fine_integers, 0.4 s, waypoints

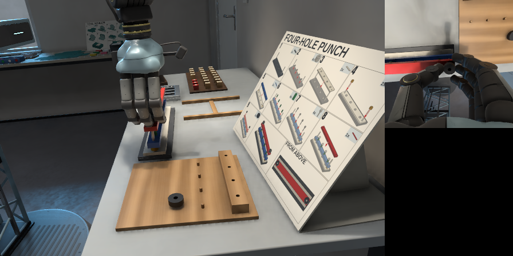R 624 -152 118, 1 0 -100, -5 -100 0, 24, tips 0 -23 175, 30 15 176, 0 24 179, -30 15 176. Base. Camera 768 -801 360, -7 91 -40, 100 4 -8
62367,-15189,11803,-31400,820,-165,2444,0,-2349,17526,3034,1485,17611,0,2425,17900,-3034,1526,17599,0,0,0

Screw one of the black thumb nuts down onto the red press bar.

62101,-15248,11734,-29020,12037,-75,1021,0,-1547,17171,3034,1472,17615,0,1323,17532,-3034,1605,17587,-1,0,4
